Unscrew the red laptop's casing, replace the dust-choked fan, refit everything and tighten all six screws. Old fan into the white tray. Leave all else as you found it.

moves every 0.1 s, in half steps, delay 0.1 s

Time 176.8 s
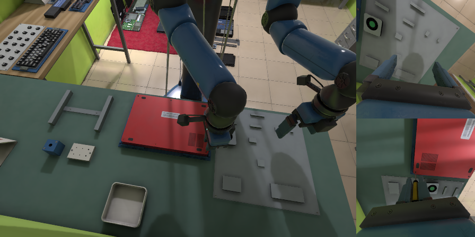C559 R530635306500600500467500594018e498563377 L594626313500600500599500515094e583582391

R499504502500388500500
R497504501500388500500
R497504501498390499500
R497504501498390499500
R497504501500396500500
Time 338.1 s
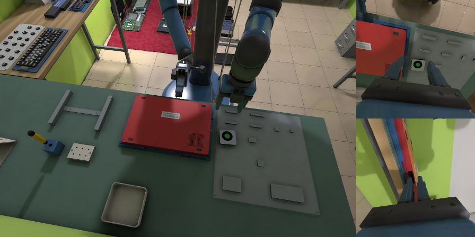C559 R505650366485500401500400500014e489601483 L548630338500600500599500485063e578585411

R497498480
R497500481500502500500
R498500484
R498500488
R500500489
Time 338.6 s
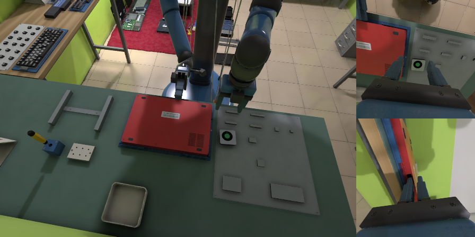C559 R505650362485500401500400500014e490602480 L548631338500600500599500485063e578585411

R499498491
R498498495
hold
hold
R499500493
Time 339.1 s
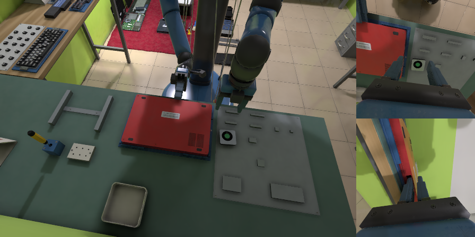C559 R505650360485500401500400500014e491602478 L548631338500600500599500485063e578585411

R498500484
R499498482
R498500484
R497500490509500499500
R498500495518500499500
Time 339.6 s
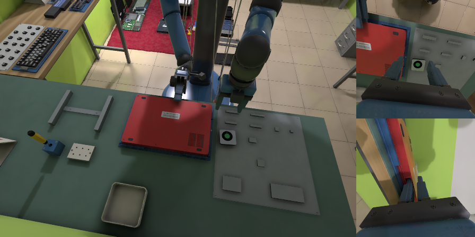C559 R504650356485503401500400497014e492602476 L548631338500600500599500485063e578585411

R501502498520500497500
R501500498519500497500
R501500498512498498500
R500500500
R499498502493500501500
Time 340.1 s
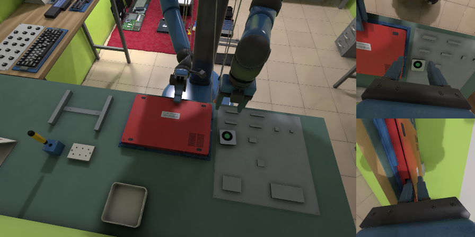C559 R504650356485516402498401484014e491602479 L548630338500600500599500485063e578585411

R501498503484502502500
R501498503480500503500
R500496504480500503500
R501498503486500503500
hold
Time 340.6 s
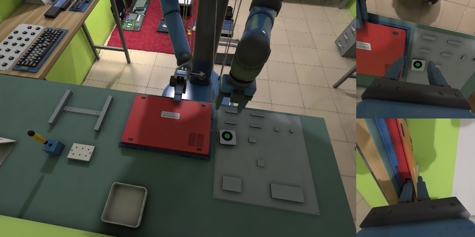C559 R504650356485500401500400500014e492602475 L548630338500600500599500485063e578585411

hold
R500498500500500500486
hold
hold
hold
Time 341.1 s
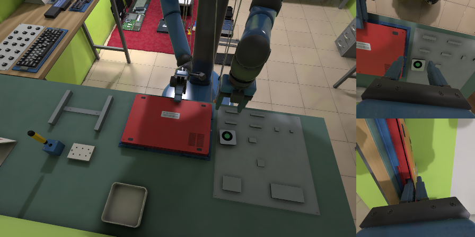C559 R504650356485500401500400500002e492602475 L548631338500600500599500485063e578585411

hold
hold
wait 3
R499496502
hold
hold
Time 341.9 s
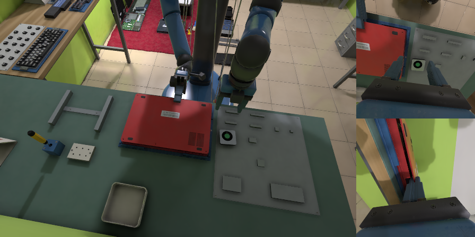C559 R504649357485500401500400500002e492602475 L548631338500600500599500485063e578585411

hold
R502480501
R499462502
R483462506
R461472510
R433484516
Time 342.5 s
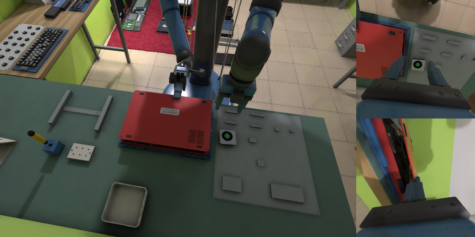C559 R501643357485500401500400499002e490601482 L548631338500600500599500485063e578585411

R409494522
R406498525
R411498523
R416498522
R416498520
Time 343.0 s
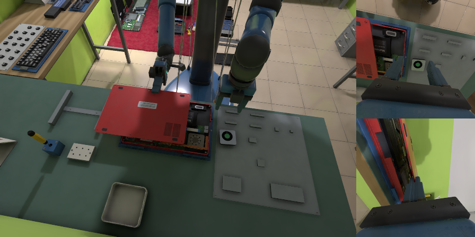C559 R478642363485500401500400500002e493601490 L548631338500600500599500485063e578585411

R416500520498502499500
R409498522
R404496524
R400498524
R398498524
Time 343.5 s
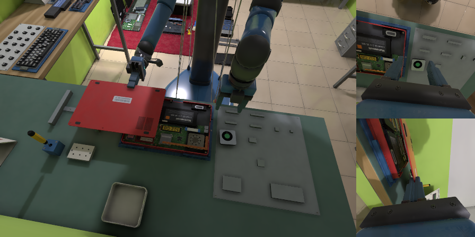C559 R453642369485500401500400500002e497601485 L548631338500600500599500485063e578585411

R397500526
R397498526
R400500524
R405508522
R436528515
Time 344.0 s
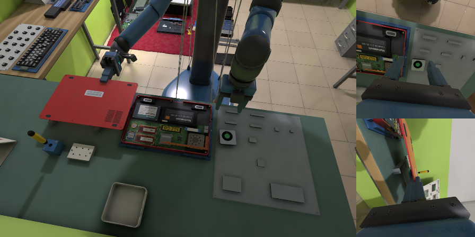C559 R428642375485500401500400500002e491602476 L548631338500600500599500485063e578585411

R472542506
R493534501
R498518499
R502508501
R502502501
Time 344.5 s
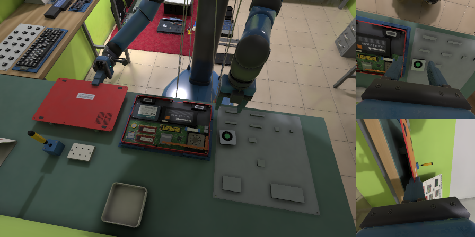C559 R419651377485500401500400500002e480601469 L548631338500600500599500485063e578585411

hold
hold
R500498500500500500512
hold
hold
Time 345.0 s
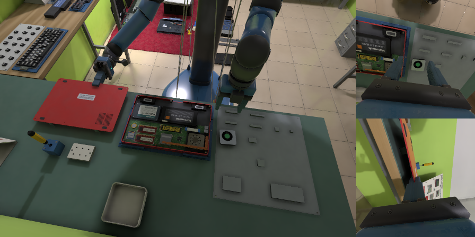C559 R419651377485501401500400500008e480601469 L548631338500600500599500485063e578585411

hold
R501500503
R502500512
R504500523
R506500539
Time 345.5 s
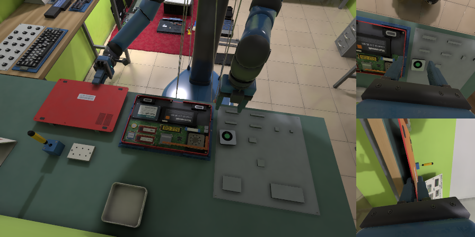C559 R419651380485500401500400500014e481601470 L548631338500600500599500485063e578585411

R510498549499502502500 L505498504
R516484536495514507500 L523500512
R520470514494528510500 L546504520500498500500
R526454484498532510500 L572510531500496500500
R530440458505528509500 L588512538500496500500
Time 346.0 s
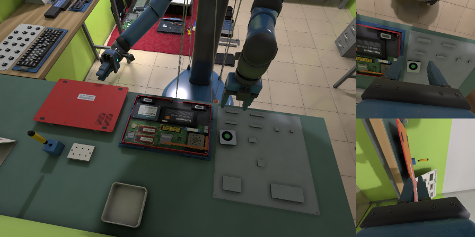C559 R423645385469497405506400502014e496601479 L557631342500600500599500487063e583589416

R535440439509518506500 L596512541500496500500
R541448424511508500500 L596510541501496498500
R545458415512502496500 L594510540501496498500
R550468412513498494500 L591512541500496500500
R555476410514496493500 L593512542502496501500
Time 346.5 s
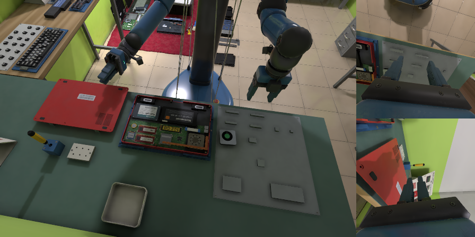C559 R435632365461507408506401490014e496601484 L583634353500600499600500490063e594597430

R560482410514494491500 L596512541501496498500
R564492409513494490500 L597512539501496498500
R566500410513494488500 L596512541501496498500
R565508412515496489500 L596510541501496498500
R565512412515496489500 L594510540501496498500
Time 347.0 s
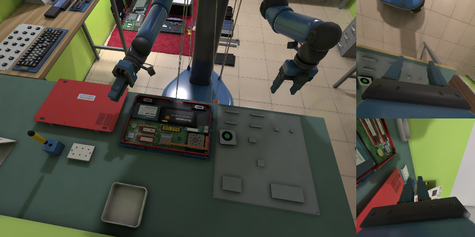C559 R452630340466522409497403477014e490601470 L610638365500600500600500494063e600600442

R565516412513496488500 L594510540500496500500
R565518414514496486500 L596512541500496500500
R566520416516498487500 L596512541501496498500
R569522420516500487500 L593512542501496498500
R577524427516500487500 L592510539501496498500
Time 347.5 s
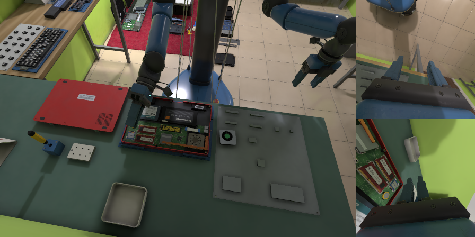C559 R470635316471538412486408464014e490596446 L636641376499600500600501498063e604601447

R584522437516500487500 L585508534501496498500
R592520453514502486500 L565506526
R602516472514502486500 L541504516501498498500
R605512495515500489500 L520502508
R606506510514500491500
